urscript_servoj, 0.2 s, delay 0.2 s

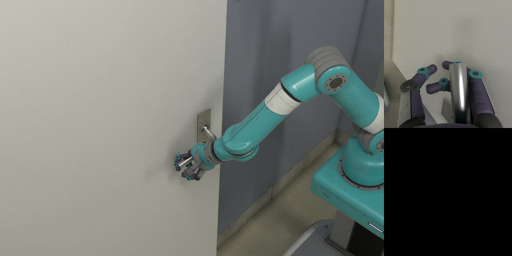R joints 31 30 110 -94 31 119, 435 -341 952, 25 -67 -70, 5 -72 70, 0, tips 0 -26 122, 10 -2 117, -10 -23 88. Torso joints 538. Camera 1208 440 2224, -50 -48 -72, -69 73 0
servoj([0.5351, 0.5184, 1.9218, -1.6367, 0.5405, 2.0741])
rq_move(255)
set_thumb([0.000, -0.026, 0.122])
set_index([0.010, -0.002, 0.117])
set_middle([-0.010, -0.023, 0.088])
set_torso([0.538])

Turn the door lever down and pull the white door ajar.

servoj([0.4390, 0.4136, 1.9981, -1.5833, 0.4881, 2.3772])
set_thumb([0.000, -0.025, 0.122])
set_middle([-0.010, -0.024, 0.087])
